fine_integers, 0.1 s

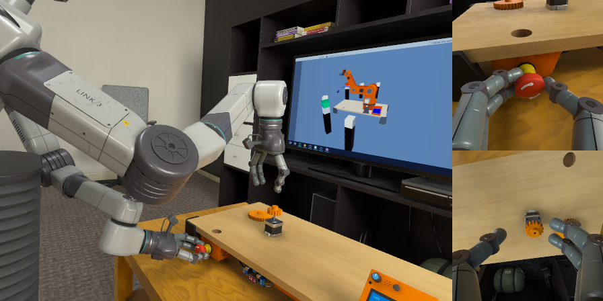R 769 -297 245, 8 2 -100, 0 100 1, 55, tips 0 -37 145, 12 36 146, -12 36 146. L 623 -195 36, 94 -7 -34, -10 -99 -8, 26, tips 0 27 145, 12 -14 146, -12 -18 147. Camera 245 -847 447, 56 81 -16, 83 -56 6
76865,-29654,24545,-24,30652,230,5493,0,-3652,14517,1152,3551,14613,-1151,3552,14638,62340,-19468,3581,-25602,2021,-17986,2574,0,2667,14543,1152,-1430,14642,-1152,-1803,14678

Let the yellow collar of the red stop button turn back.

76865,-29686,24519,-23,30655,227,5554,0,-3678,14520,1151,3499,14618,-1152,3587,14643,62359,-19492,3551,-26524,550,-19137,1079,0,1153,14107,1152,56,14055,-1151,-584,14259
